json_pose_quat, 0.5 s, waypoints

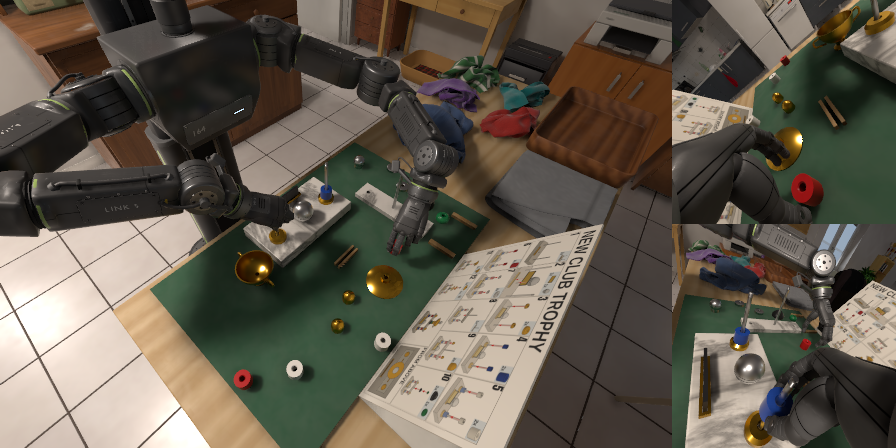R 406 -84 124, -22 21 -95, 70 71 0, 22, tips 12 20 104, 19 55 105, 5 54 105, -8 36 47, -18 35 43. L 623 98 61, 0 0 -100, -26 97 0, 54, tips 12 -5 105, 20 -72 106, 5 -72 105, -8 -34 55, -18 -33 50. Base. Camera 777 -321 657, -39 47 -79, 74 67 3
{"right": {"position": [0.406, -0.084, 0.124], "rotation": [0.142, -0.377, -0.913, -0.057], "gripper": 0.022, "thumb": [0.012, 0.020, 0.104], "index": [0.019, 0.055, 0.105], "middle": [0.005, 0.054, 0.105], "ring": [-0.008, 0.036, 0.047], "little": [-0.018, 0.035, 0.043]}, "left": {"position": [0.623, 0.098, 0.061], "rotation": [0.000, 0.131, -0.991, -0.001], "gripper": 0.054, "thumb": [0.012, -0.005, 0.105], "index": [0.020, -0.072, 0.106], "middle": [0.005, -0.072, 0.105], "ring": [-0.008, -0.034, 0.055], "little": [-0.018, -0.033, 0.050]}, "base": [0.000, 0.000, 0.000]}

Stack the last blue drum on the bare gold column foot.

{"right": {"position": [0.405, -0.084, 0.077], "rotation": [0.142, -0.377, -0.914, -0.057], "gripper": 0.007, "thumb": [0.014, 0.035, 0.100], "index": [0.018, 0.044, 0.102], "middle": [0.005, 0.050, 0.103], "ring": [-0.009, 0.036, 0.047], "little": [-0.018, 0.035, 0.042]}, "left": {"index": [0.020, -0.073, 0.106], "middle": [0.005, -0.071, 0.105], "little": [-0.018, -0.033, 0.049]}}
